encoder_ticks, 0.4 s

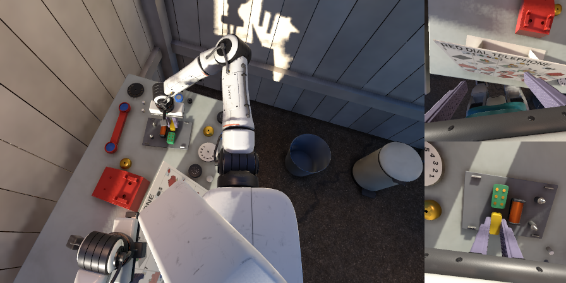R joints 1 101 -38 104 -87 52 105, 302 -530 39, 0 0 -100, 100 -9 0, 21. L joints 111 8 -83 106 -67 94 -80, 303 -33 318, 0 0 -100, 0 -100 0, 128. Torso joints 389. Base. Camera 103 -60 1058, 2 -36 -93, -100 -3 -1
2059,3200,1617,3236,1057,2636,3241,21,3316,2140,1109,3255,1290,3114,1140,128,389,0,0,2048

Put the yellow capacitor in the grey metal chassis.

2052,3176,1622,3223,1036,2637,3245,0,3316,2139,1109,3254,1289,3114,1139,128,389,0,0,2048
